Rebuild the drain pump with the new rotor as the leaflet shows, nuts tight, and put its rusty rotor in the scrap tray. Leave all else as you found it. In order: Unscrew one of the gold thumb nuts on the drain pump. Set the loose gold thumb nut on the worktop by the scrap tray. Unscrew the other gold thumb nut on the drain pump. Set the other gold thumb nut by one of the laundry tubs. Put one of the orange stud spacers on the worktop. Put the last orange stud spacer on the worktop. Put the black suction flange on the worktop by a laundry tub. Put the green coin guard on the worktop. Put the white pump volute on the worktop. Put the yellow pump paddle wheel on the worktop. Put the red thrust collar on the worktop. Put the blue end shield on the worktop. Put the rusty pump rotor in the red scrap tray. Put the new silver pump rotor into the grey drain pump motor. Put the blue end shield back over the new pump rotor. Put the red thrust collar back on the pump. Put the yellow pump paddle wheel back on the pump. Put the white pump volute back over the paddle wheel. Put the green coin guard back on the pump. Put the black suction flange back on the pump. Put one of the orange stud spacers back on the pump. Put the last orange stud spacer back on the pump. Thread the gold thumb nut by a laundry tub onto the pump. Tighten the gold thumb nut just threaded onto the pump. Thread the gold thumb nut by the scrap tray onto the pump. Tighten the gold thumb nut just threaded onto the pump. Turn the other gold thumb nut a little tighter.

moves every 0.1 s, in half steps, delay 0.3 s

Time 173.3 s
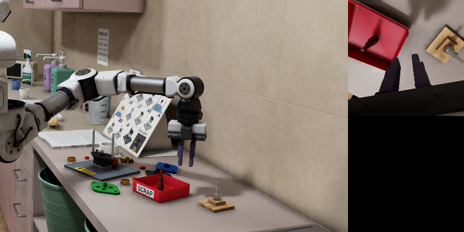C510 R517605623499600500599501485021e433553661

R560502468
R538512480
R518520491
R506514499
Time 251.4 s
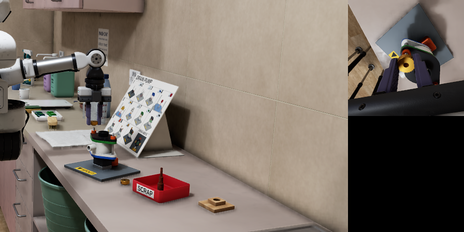C510 R434594696500600500594500534026e351555667

hold
R500506498
hold
hold
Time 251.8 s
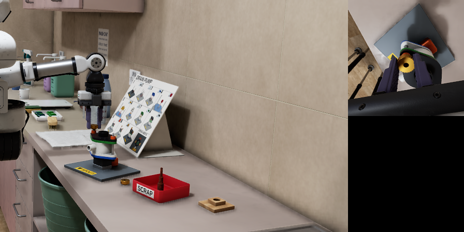C510 R434596696500600500594500535026e351556668

R500506498500544500500
R500506498500586500500
R500506498500602500500e499508502
R498506499502604500500
R498506499502604500500e495498497
R498506499500604502500e497496497
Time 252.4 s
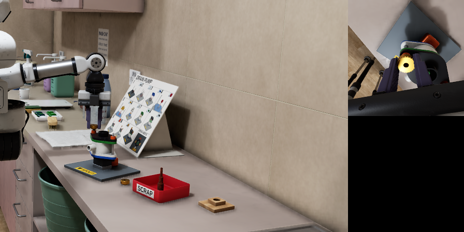C510 R434596696500600500600500504026e351559669

R498506499500604502500
R498506499500604502500e498500499
R498506499500604502500
R498506499502602501500e496506501
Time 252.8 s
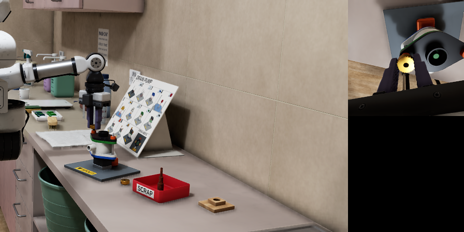C510 R434596696500600500575500434026e351558668

R498506499502604501500e495496497
R496506499502604501500
R496506501502604501500e498498499
R496506501500604502500e497494497
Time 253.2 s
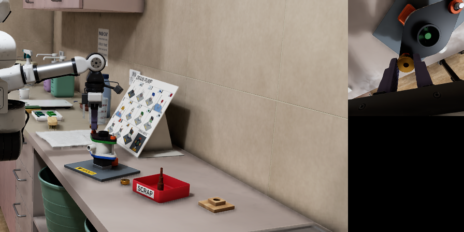C510 R434596696500600500508500400026e351560669

R498506500502604501500
R498506500502604501500e498500499
R498506500502602501500e497494497
R498506500502602501500e498504500
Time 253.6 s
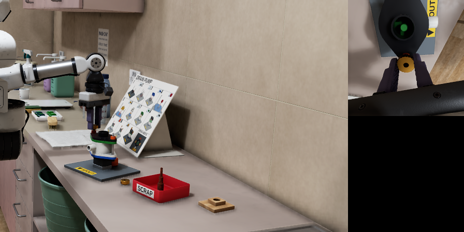C510 R434596696501600499436500423026e351559669

R498506500502604500500e495498497
R498506500502604500500
R498506500502604500500e498500499
R498506500502604500500e497496497
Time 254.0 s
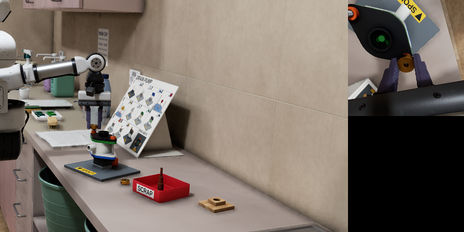C510 R434596696500600500401500489026e351559669

R498506500502604501500
R498508500502596501511
R500508500500562500500
hold
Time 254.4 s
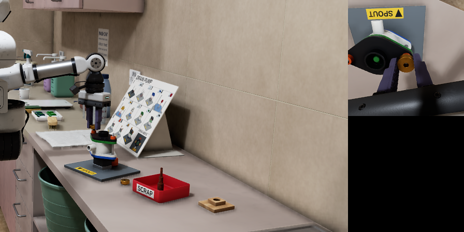C510 R434596696500600500421500561026e351559668

hold
hold
hold
hold
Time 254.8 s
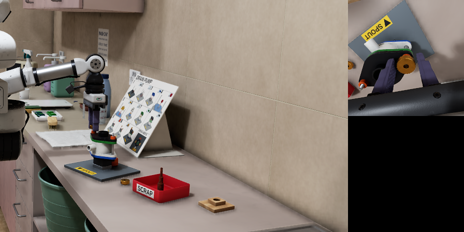C510 R434598696500600499457501590037e351563670

R500498502500454500500
R500498500500408500500e497466488
R498498500500392500500
R498500500500392500500
R500500500498390500500
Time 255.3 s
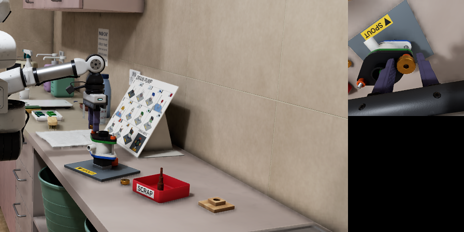C510 R434597696500600500445500584037e351562670

R502498500498390499500
R500498500500390498500e500478490
R500498500500390500500e499488494
R500500500500390500500e500500500
